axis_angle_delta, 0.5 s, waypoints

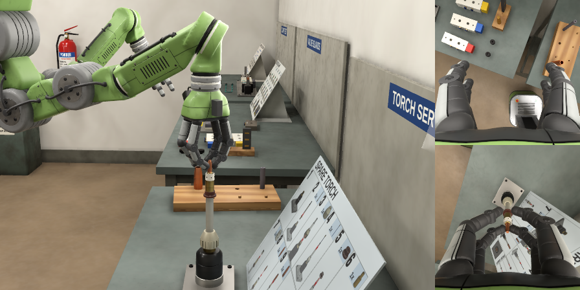R 464 -491 1057, 0 0 -100, 97 23 0, 13, tips 18 -15 147, 18 15 147, -18 10 144, -18 -10 145. L 535 273 1096, 46 0 -89, 0 -100 0, 126, tips 18 74 147, 18 -74 147, -18 -74 147, -18 74 147. Base. Camera 177 -1447 1363, 30 92 -26, 95 -31 1

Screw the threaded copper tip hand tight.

right position: 1.6 -0.4 -0.1; rotation: 0.00 0.00 -1.00 55.1; gripper: 1.3; thumb: 0.0 0.0 0.0; index: 0.0 0.0 0.0; middle: 0.0 -1.4 -0.6; ring: 0.0 1.3 -0.6
left position: 0.0 0.0 0.0; index: 0.0 0.0 0.0; ring: 0.0 0.0 0.0
base: 0.0 0.0 0.0
